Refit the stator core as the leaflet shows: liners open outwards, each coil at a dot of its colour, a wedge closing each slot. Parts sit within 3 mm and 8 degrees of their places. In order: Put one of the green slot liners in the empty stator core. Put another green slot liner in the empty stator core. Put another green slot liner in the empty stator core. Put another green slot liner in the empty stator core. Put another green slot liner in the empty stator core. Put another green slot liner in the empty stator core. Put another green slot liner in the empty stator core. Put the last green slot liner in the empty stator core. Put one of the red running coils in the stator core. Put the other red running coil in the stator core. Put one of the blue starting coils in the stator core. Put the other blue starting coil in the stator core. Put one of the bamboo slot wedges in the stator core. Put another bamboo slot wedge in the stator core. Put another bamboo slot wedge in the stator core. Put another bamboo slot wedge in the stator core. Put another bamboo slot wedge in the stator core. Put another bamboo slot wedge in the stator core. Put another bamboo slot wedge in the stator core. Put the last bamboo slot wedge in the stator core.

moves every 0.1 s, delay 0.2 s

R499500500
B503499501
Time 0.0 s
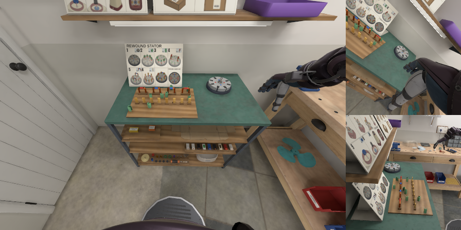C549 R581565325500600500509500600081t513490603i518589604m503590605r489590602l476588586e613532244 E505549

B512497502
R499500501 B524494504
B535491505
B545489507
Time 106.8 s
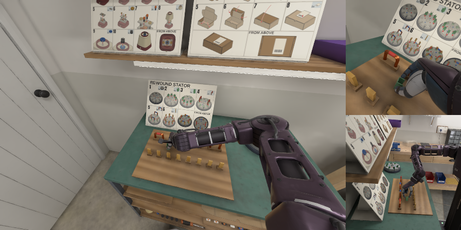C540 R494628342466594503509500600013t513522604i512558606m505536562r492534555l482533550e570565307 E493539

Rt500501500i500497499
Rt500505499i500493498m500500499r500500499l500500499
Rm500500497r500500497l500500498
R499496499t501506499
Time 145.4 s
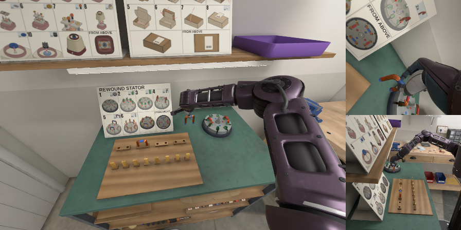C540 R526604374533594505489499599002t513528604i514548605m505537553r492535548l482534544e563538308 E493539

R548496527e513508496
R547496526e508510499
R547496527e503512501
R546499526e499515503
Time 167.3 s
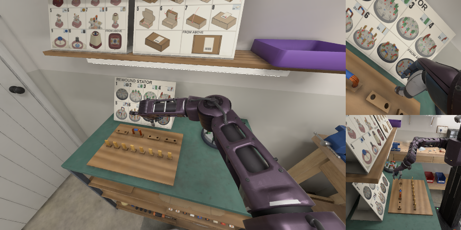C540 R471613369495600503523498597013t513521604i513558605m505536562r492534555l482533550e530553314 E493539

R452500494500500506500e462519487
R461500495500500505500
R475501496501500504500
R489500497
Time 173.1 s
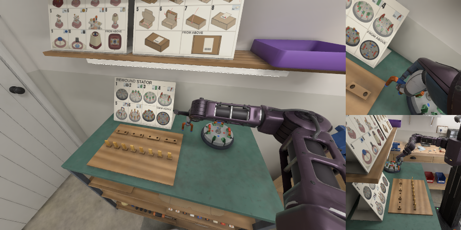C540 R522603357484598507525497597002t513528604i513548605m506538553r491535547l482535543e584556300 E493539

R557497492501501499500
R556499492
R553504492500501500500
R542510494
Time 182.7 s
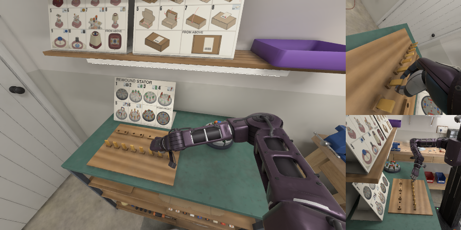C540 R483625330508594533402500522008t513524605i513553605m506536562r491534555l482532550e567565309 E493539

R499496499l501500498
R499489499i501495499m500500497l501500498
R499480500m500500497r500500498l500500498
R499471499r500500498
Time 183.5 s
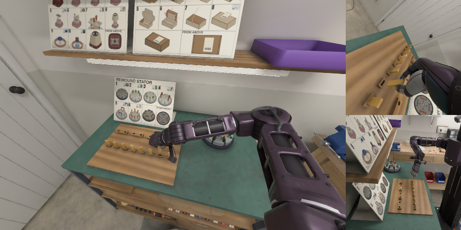C540 R484614331508594533403500522005t513526604i513551605m506537557r492534551l482533546e568557309 E493539

R549492514498508495500e531486481
R550496515498509494500
R549497515498509494500
R550497516498509494500
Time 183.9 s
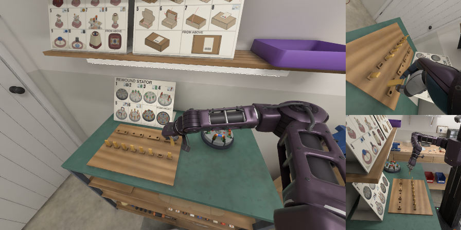C540 R501607336516594530405506532006t513526604i513551605m506537556r492534550l482534545e580550303 E493539

R550496516498509494500
R550496515497509495500
R550496515497509495500e518496482
R550496516497509495500
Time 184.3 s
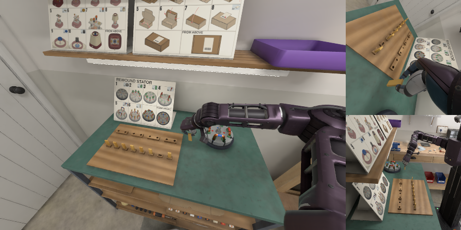C540 R522605342527593525411514543006t513526604i513551605m506537556r492534550l482534545e590548294 E493539

R548500515498509494500
R544507514498508495500
R532513510498506496500
R517517505
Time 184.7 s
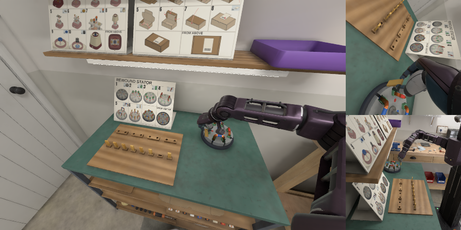C540 R543605349536592517418522553006t513526604i513551605m506537556r492534550l482534545e597548288 E493539

R505515501
hold
hold
hold
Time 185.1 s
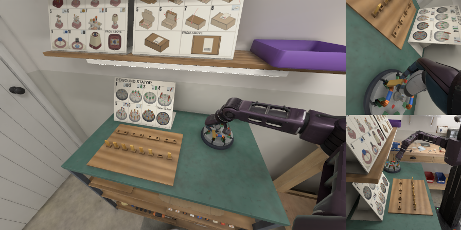C540 R552611351540591513422526557006t513526604i513551605m506537556r492534550l482534545e598551286 E493539

hold
hold
R498501499500501500500
R498503499499502501500
R499505499
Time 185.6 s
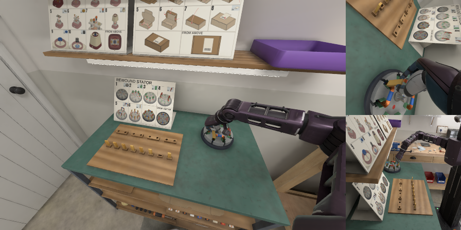C540 R552611351540591513422526557006t513526604i513551605m506537556r492534550l482534545e598551286 E493539

R500506500
R501508501
R502509502
R502508502
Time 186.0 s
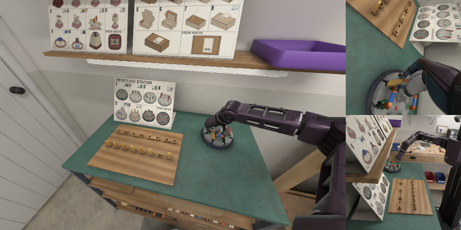C540 R552614351539591511423526558006t513526604i513551605m506537556r492534550l482534545e598552287 E493539

R500505501
R497503501
R496501502501500500500
R498500500503500503500
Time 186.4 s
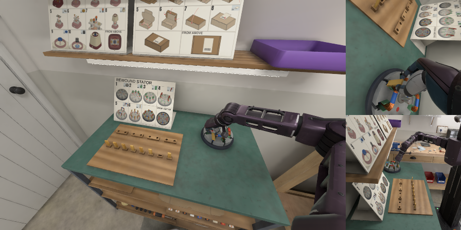C540 R553617352539591511423526558006t513526604i513551605m506537556r492534550l482534545e597553287 E493539

R501499498505500506500
R503500496506500507500
R504502495506500508500t502505499r500501499
R504505495506500508500
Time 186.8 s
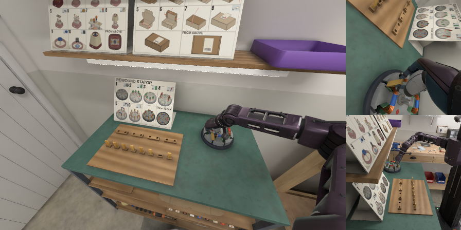C540 R553617353534593516422519559006t513526604i513551605m506537556r492534550l482534545e599554286 E493539

R504506495506500508500
R503507495505500507500
R502508496505500506500
R501508497
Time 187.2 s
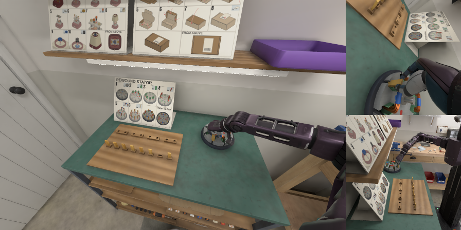C540 R554619351524594523420505560006t514526604i513551605m506537556r492535549l482534545e603557280 E493539

R500507498
R499504499
hold
hold
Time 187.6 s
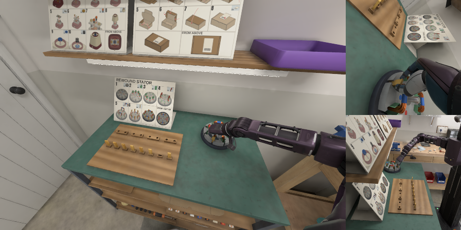C540 R555622350520594527420500560006t514526604i513551605m506537556r492535549l482534545e605559277 E493539

Rt500504499i500496499
Rt500501500i500499500
Rt500499500i500501500
Rt500497500i500503500
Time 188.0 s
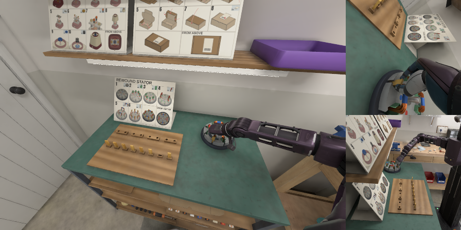C540 R555622350520594527420500560006t514526604i513551605m506537556r492535549l482534545e605559277 E493539

Rt500496500i500504500
hold
Rt500499500i500503500m500500502r500500502l500500501
Rt499500500r500500503l500500502
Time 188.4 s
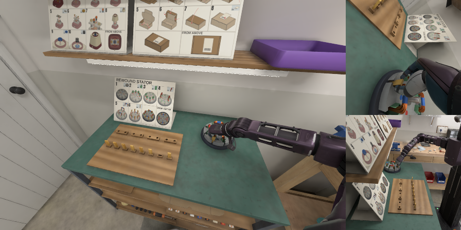C540 R555623350520594526420500560011t514522604i513555605m506537556r492535549l482534545e605559277 E493539

R499498500t499500500l500500503
R499493500m499500504
R498486499m499500504r500500502
R491479496500498500500m500500502l500500501
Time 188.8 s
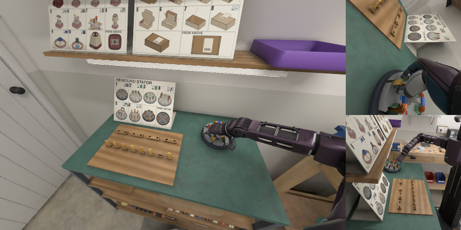C540 R555622351520594526420500560013t513522604i513557605m506537558r492535552l482534548e605559277 E493539

R481476492500496500500m500500502
R467482487500493500500r500499501
R456490483500491500500
R451497481500490500500
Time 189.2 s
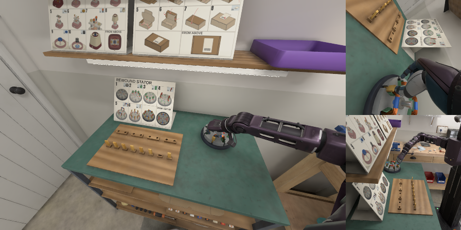C540 R550614349519594527418500557013t513522604i513557605m505536562r492535554l482534549e605557277 E493539

R450499481500490500500r500499501l500499501
R450500480500490500500
R450501480500490500500
R449501480501490500500
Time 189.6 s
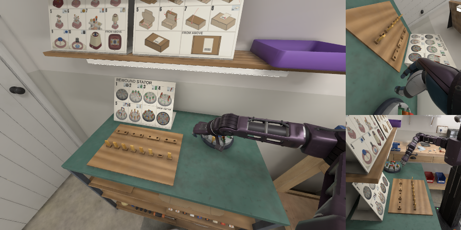C540 R530613341515594530411500545013t513522604i513557605m505536562r492534555l482533549e601557283 E493539

R450501481501490500500l501500500e474493528
R451501481500490500500e471492527
R453502481500490500500e470497526
R462504484500492500500
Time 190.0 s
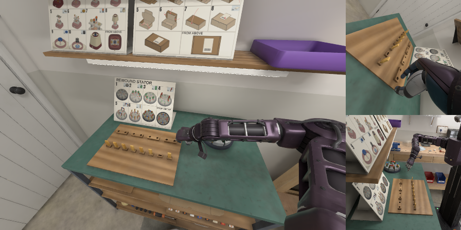C540 R510613334511594533405500533013t513522604i513557605m505536562r492533555l482533550e591557294 E493539

R471505488500494501500
R484504493500496501500
R494501497
R499499499500500500500
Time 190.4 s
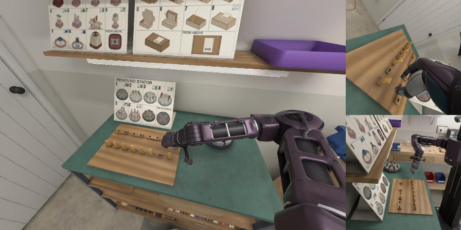C540 R496615328508594533403500523013t513522604i513557605m505536562r492533555l482533550e580557302 E493539

hold
hold
hold
R499509499
R499518499
